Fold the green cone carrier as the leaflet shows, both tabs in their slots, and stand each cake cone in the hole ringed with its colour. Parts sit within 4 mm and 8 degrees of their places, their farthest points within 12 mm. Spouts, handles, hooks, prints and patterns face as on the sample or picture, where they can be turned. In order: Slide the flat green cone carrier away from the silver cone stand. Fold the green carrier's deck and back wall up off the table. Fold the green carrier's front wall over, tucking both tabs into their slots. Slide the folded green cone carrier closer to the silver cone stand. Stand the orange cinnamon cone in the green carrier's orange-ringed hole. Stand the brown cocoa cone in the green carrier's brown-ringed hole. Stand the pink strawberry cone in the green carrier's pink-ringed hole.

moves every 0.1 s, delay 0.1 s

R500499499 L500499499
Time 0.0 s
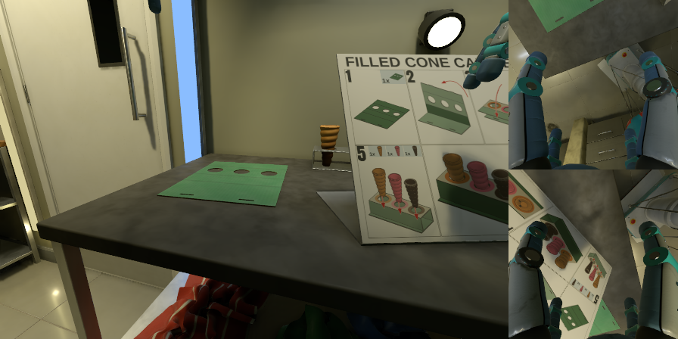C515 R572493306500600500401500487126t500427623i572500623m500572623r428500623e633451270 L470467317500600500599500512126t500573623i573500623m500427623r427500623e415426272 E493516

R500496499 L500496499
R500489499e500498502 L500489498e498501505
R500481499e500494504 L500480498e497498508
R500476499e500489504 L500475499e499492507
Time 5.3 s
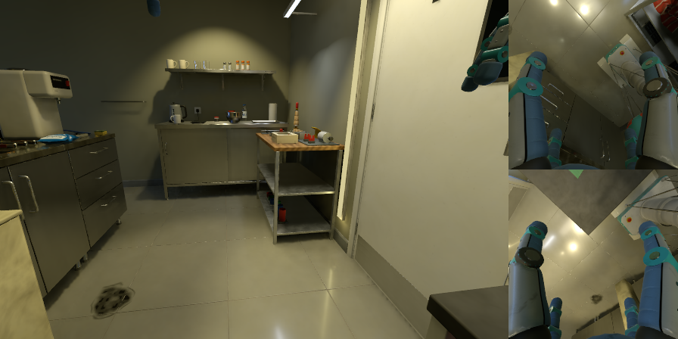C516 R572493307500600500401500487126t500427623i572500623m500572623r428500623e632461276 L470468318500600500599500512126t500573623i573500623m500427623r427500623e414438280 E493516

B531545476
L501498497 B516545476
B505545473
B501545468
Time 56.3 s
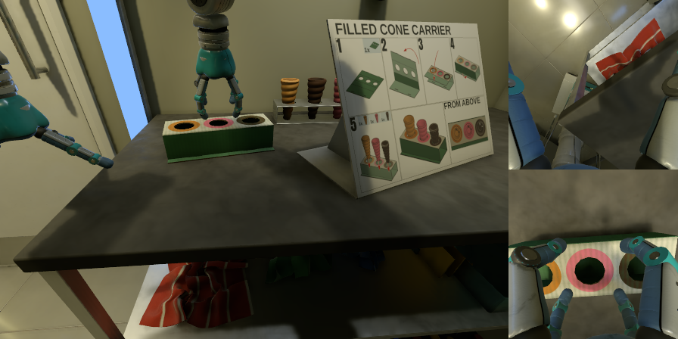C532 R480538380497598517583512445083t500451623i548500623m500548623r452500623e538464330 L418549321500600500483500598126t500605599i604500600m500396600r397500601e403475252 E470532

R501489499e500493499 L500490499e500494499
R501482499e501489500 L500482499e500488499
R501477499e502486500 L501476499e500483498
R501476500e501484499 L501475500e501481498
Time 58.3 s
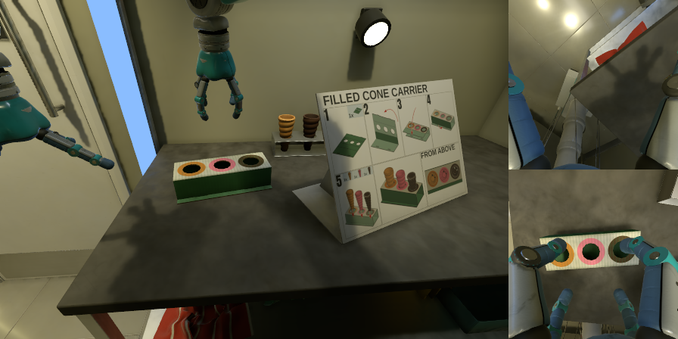C532 R480538380497598517583513445083t500451623i548500623m500548623r452500623e539469329 L418549321500600500483500598126t500605599i604500600m500396600r396500601e405478252 E470532

R502498500 B500500501
R503498500 L499498498 B500500503
R503498499500501500500 L498498497 B500500505
R503498499 L497499496500499500500 B500500508
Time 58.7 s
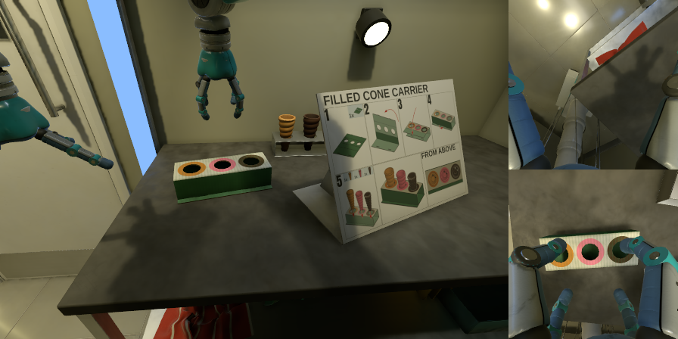C532 R481538380497598517582512445083t500451623i548500623m500548623r452500623e540469329 L418549320500600500483500598126t500605599i604500600m500396600r396500601e404478251 E470532

R505498499 L497499495 B500500510
R507498499500501500500 L497498495500499500500 B500501512
R509498500500502500500 L497498495 B500501513
R511498500500502500500 L497498496501499500500 B500502514
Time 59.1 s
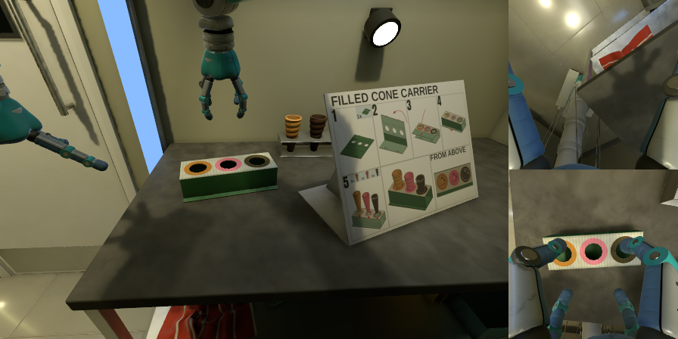C532 R483538380497598517581512443083t500451623i548500623m500548623r452500623e543468330 L416550319500600500481500598126t500605599i604500600m500396600r396500601e402477250 E470532

R514498500500502500500 L497498497 B501502515
R516498501500503500500 L497498497 B501503517
R517499501500503500500 L498499497 B500504517
R519499500500503500500 L498499497500499500500 B500505518
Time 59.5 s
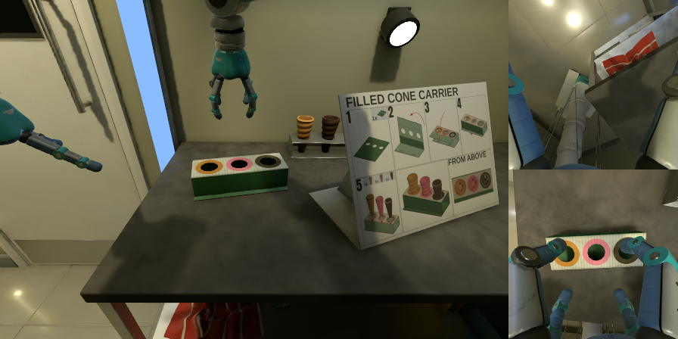C532 R490538381498598517579512440083t500451623i548500623m500548623r452500623e549467332 L415550318500600500480500598126t500605599i604500600m500396600r396500601e400477248 E470532

R521498500500504500500 L497498496 B500505520
R521498500500504500500 L497498496 B500506520
R523498499500504500500 L497498496 B501507522
R523498499500504500500 L497498496 B501508524
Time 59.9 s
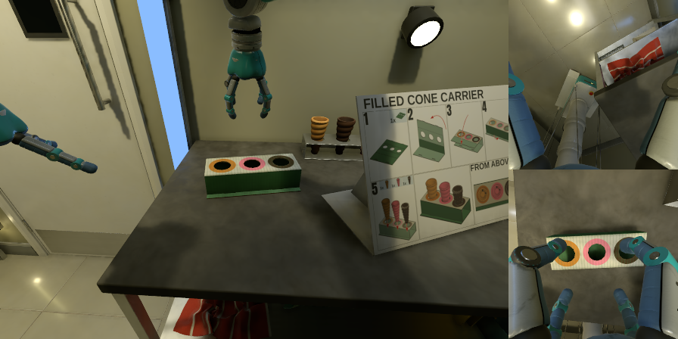C532 R498538381499598517576512436083t500451623i548500623m500548623r452500623e556465332 L414550317500600500480500598126t500605599i604500600m500396600r396500601e399477249 E470532

R523499499500504500500 L497499497500499500500 B501509523
R525499499500504500500 L498498497 B502510524
R526498498500504500500 L497498497 B502511524
R528498497500505500500 B502512521
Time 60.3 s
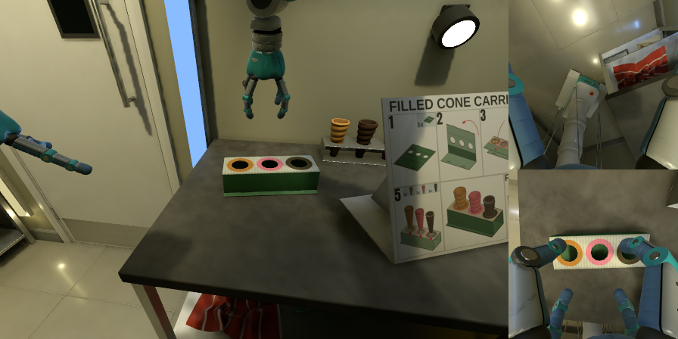C532 R510538381500598518571512431083t500451623i548500623m500548623r452500623e567463333 L412549316500600500479500598126t500605599i604500600m500396600r396500601e397477246 E470532

R530499496500506500500 B502513523
R528499496500505500500 L500498498 B501514522
R528499496500505500500 L498498498 B501515522
R527498495500505500500 L498498497 B501516525
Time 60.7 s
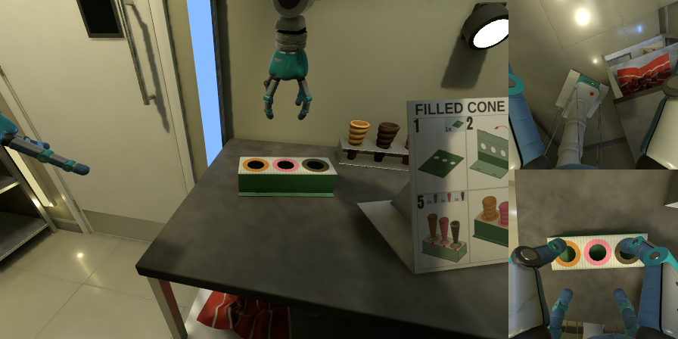C532 R522538380501598518565513425083t500451623i548500623m500548623r452500623e578461332 L411549315500600500479500598126t500605599i604500600m500396600r396500601e397477246 E470532

R523498495500504500500 L497499497 B501517523
R525499495500504500500 B501518522
R526498494500505500500 L499498498 B501519522
R527498493500505500500 L500498499 B501520519
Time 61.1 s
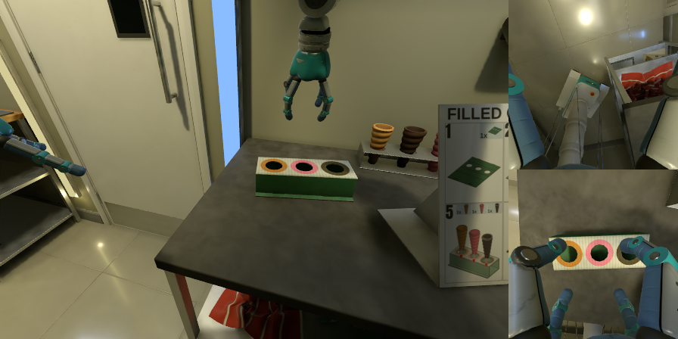C532 R533538378502598518560513421083t500451623i548500623m500548623r452500623e588459329 L410550315500600500479500598126t500605599i604500600m500396600r396500601e396476245 E470532

R526498492500504500500 L500498500500501500500 B501521518
R524499492500504500500 B500522518
R522499493500504500500 B500523517
R520498493500504500500 L501498498 B500524519
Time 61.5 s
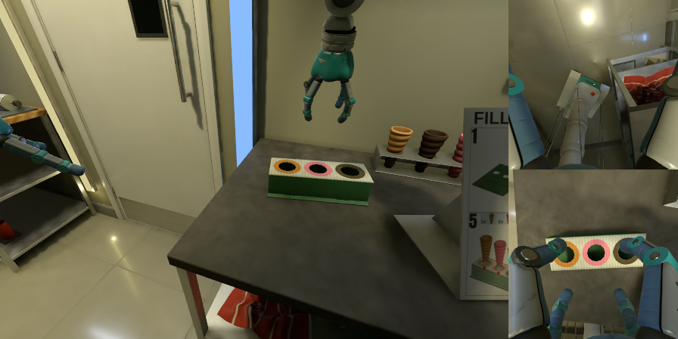C532 R544538375503598517555513417083t500451623i548500623m500548623r452500623e596457326 L410549315500600500480500598126t500605599i604500600m500396600r396500601e396477246 E470532

R516498494500503500500 L498499498 B500525516
R518499494500503500500 L500499500500501500500 B500525513
R517499493500503500500 L502498501 B500526512
R516498493500503500500 L503498501 B499527510
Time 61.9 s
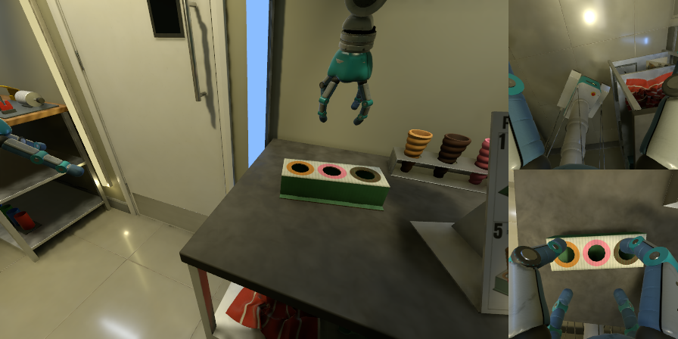C532 R551538372504598517551513415083t500451623i548500623m500548623r452500623e602456322 L410549315500600500480500598126t500605599i604500600m500396600r396500601e396477246 E470532

R514498494500503500500 L503498501500501500500 B499527509
R511498495 L502498500 B499527510
R506499497500501500500 L500499500 B499528506
R507499496500501500500 L502499501 B499528504
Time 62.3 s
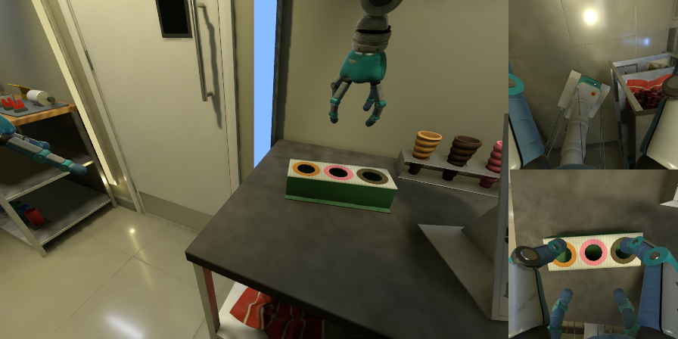C532 R555538370505598517548513413083t500451623i548500623m500548623r452500623e606456321 L411549316500600500481500598126t500605599i604500600m500396600r396500601e397477246 E470532

R508499496500501500500 L503498502500501500500
R507499497500501500500 L504498502
R504498498500501500500 L503498501
R502498498 L501499501
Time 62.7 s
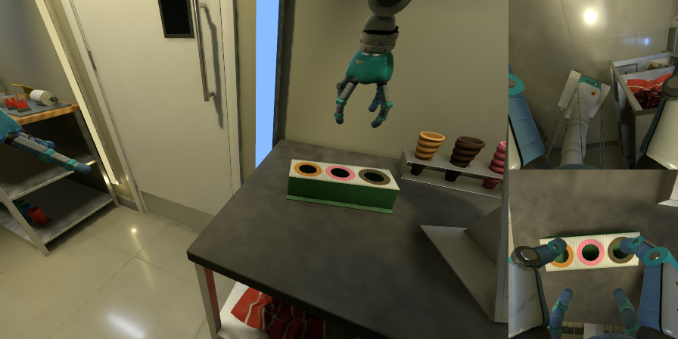C531 R558538370505598517547513413083t500451623i548500623m500548623r452500623e607456319 L412549317500600500482500598126t500605599i604500600m500396600r396500601e398477248 E470532

hold
R501499499
hold
hold
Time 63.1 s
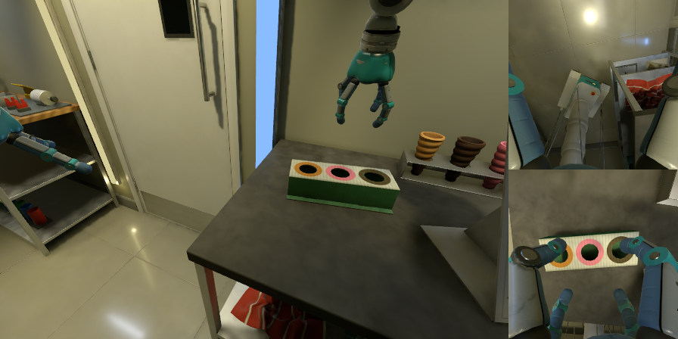C532 R558538369505598517546513412083t500451623i548500623m500548623r452500623e608455319 L412549317500600500482500598126t500605599i604500600m500396600r396500601e399477248 E470532

R502499500500499500500t500501500i499500500m500499500r501500500 B500500500
R509500501500495500500t500505500i495500500m500495500r505500500
R518501504499490499500
R529502507498483499500t500505500i495500500m500495500r505500500
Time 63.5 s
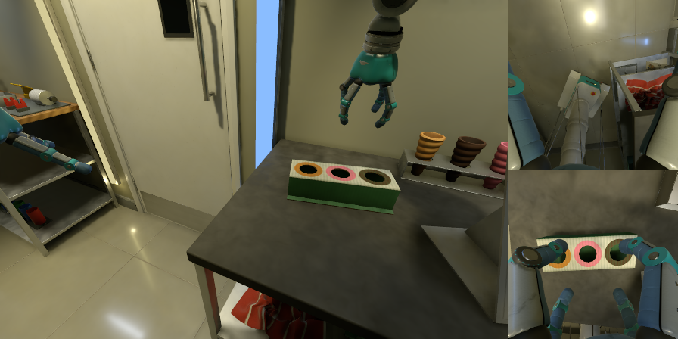C532 R562539370505599517553512416077t500455623i545500623m500545623r455500623e610456317 L412550317500600500482500598126t500605599i604500600m500396600r396500601e399477247 E470532

R536504509497476499500t500504500i494500500m500494500r506500500 L501498498
R540506510496473498500t500516497i478500495m500478495r522500495
R541505511496472498500t500506499i492500499m500492499r508500499
R542505510497471499500t500497501i504500501m500505501r495500501
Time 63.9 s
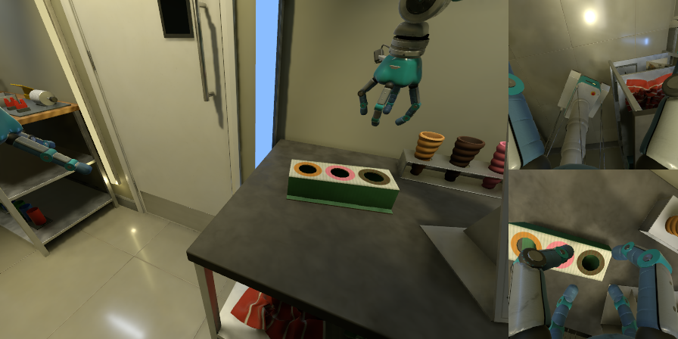C532 R579541375501599512581506442051t500466622i531500621m500531621r469500621e615457314 L412550317500600500482500598126t500605599i604500600m500396600r396500601e399477247 E470532

R543505510497471499500i511500502m500511502r489500502
R542505510497471498500
R542505510497471498500t500498500 L501498500
R541505510496471498500
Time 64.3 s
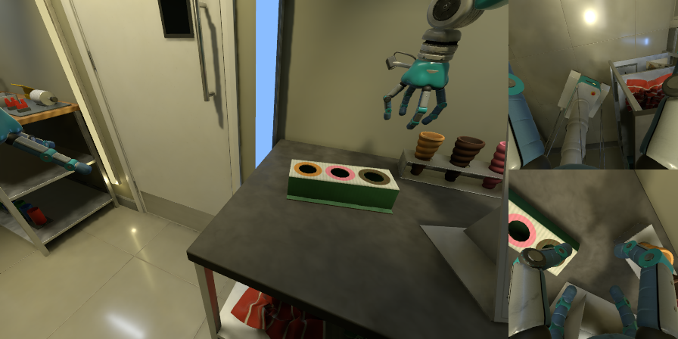C532 R597544380499600507598503481069t500459623i541500623m500541623r459500623e617460313 L412550317500600500482500598126t500605599i604500600m500396600r396500601e399477248 E470532

R541505510496471498500
R540505510497472498500
R537505509498475499500
R528503507498480499500
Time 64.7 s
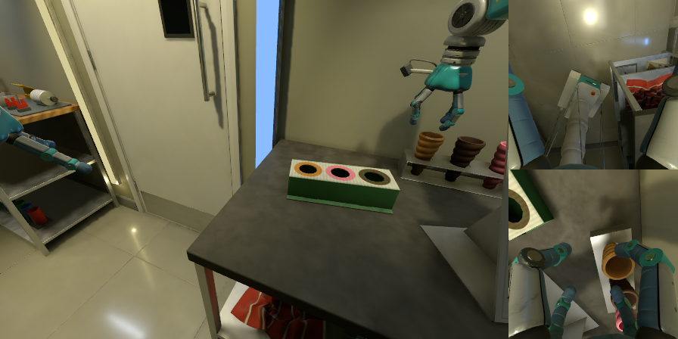C532 R613547384499600502598500517069t500458623i541500623m500541623r459500623e615465315 L412549317500600500482500598126t500605599i604500600m500396600r396500601e399477248 E470532

R519501504498486499500
R510500502499493499500
hold
hold
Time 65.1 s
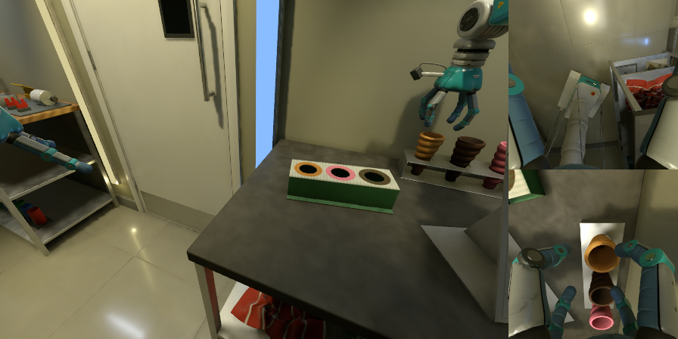C532 R620548386500600500594500534069t500458623i541500623m500541623r459500623e613470318 L412549317500600500482500598126t500605599i604500600m500396600r396500601e399477248 E470532

hold
R503504502
R506510506
R506516507
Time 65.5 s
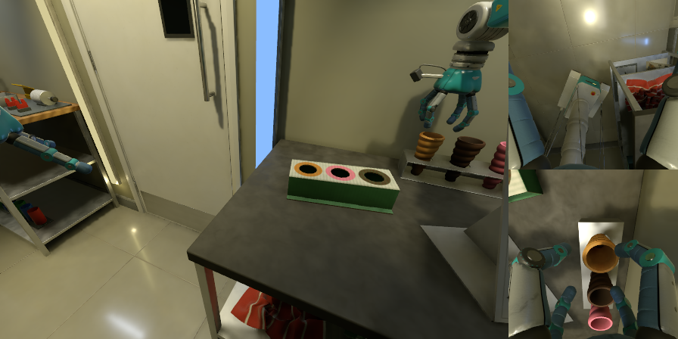C531 R621550387500600500594500534069t500458623i541500623m500541623r459500623e610473320 L412549317500600500482500598126t500605599i604500600m500396600r396500601e399477248 E470532

R505518506
R503518503
R501518500
R501516499
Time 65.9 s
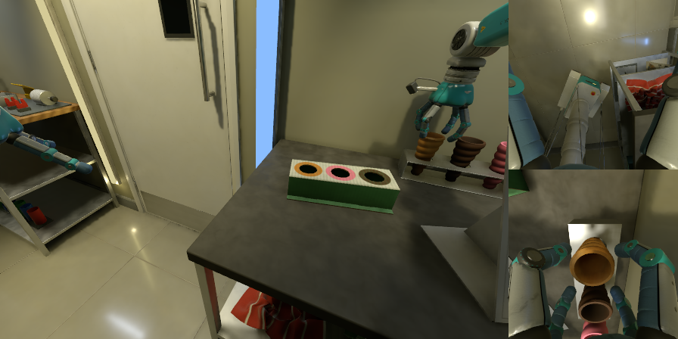C532 R623558389500600499594500534069t500458623i541500623m500541623r459500623e606481322 L412549317500600500482500598126t500605599i604500600m500396600r396500601e399477248 E470532

R501513499
R500506500
hold
hold
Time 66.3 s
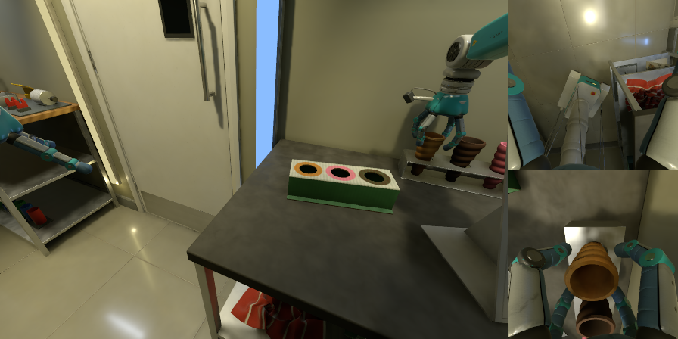C532 R623563389500600500594500534069t500458623i541500623m500541623r459500623e602486323 L412549317500600500482500598126t500605599i604500600m500396600r396500601e399477248 E470532

Rt500504500i496500500m500496500r504500500
Rt500505500i495500500m500495500r505500500
Rt500505500m500495500r505500500
Rt500505500i495500500m500495500r505500500
